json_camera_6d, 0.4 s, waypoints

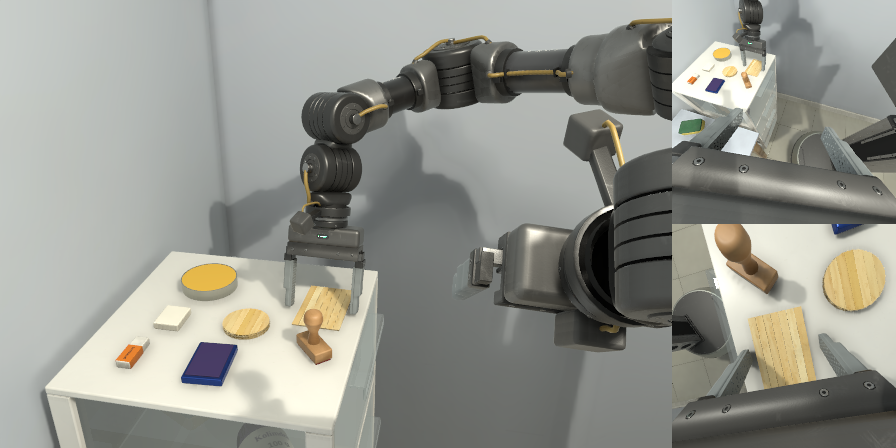R -22 122 983, -7 99 13, -97 -9 20, 93. L 159 57 494, -4 24 97, 99 14 1, 110. Camera 550, -1 -90 -43
{"right": {"position": [-0.022, 0.122, 0.983], "rotation": [-0.213, 0.112, -0.971, -0.975, -0.094, 0.203], "gripper": 0.093}, "left": {"position": [0.159, 0.057, 0.494], "rotation": [0.137, -0.961, 0.241, 0.990, 0.144, 0.009], "gripper": 0.110}}

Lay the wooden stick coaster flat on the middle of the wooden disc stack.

{"right": {"position": [-0.022, 0.121, 0.983], "rotation": [-0.213, 0.109, -0.971, -0.975, -0.093, 0.204], "gripper": 0.067}, "left": {"position": [0.159, 0.057, 0.494], "rotation": [0.138, -0.961, 0.240, 0.990, 0.144, 0.009], "gripper": 0.110}}
